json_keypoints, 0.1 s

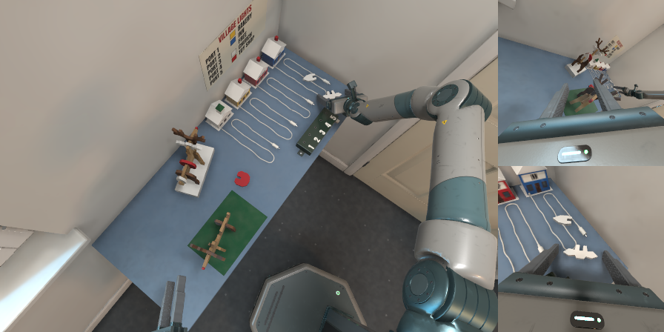R 342 -905 25, 41 -57 -71, -81 -58 0, 110. L 572 -24 199, 37 -87 -33, -44 -47 76, 62. Base. Camera 408 -164 1119, 11 -28 -95, -92 -40 1
{"right": {"points": [293.1, -836.8, 110.8, 395.0, -867.4, 25.4, 289.6, -943.2, 25.4]}, "left": {"points": [527.8, 80.0, 239.0, 553.6, -43.9, 230.7, 589.7, -5.1, 168.3]}, "base": [0.0, 0.0, 0.000]}

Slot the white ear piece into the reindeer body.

{"right": {"points": [295.4, -839.7, 103.9, 397.4, -870.8, 18.8, 291.9, -946.4, 19.0]}, "left": {"points": [527.7, 80.5, 238.8, 553.5, -43.4, 230.7, 589.6, -4.7, 168.2]}, "base": [0.0, -0.1, 0.000]}
